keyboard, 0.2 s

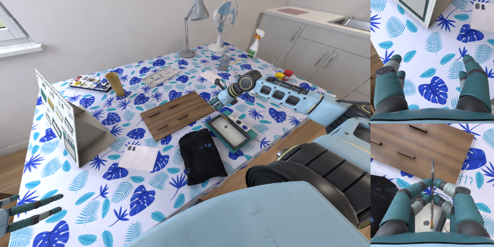R 149 459 482, -44 85 30, 56 0 83, 0, tips 19 -7 130, 19 9 130, -19 8 130, -19 -9 131. L -456 445 36, -1 86 50, 100 0 2, 112, tips 19 66 131, 19 -66 131, -19 -66 131, -19 66 131. Base. Head -26 52. Camera 566, 0 79 61, 100 0 0

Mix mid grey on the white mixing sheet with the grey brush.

R> d16 f2 w20
